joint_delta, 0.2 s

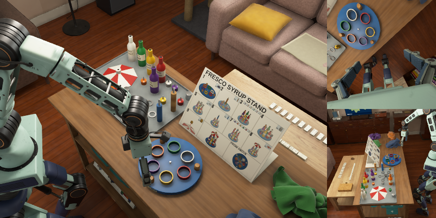R joints 18 20 -3 111 1 50 -22, 442 -160 247, 0 0 -100, 0 -100 0, 138. Torso joints 364. Base. Camera 377 -715 1184, 16 63 -76, 97 -26 -1

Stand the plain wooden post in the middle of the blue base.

R484506506494498500516500 B500500500
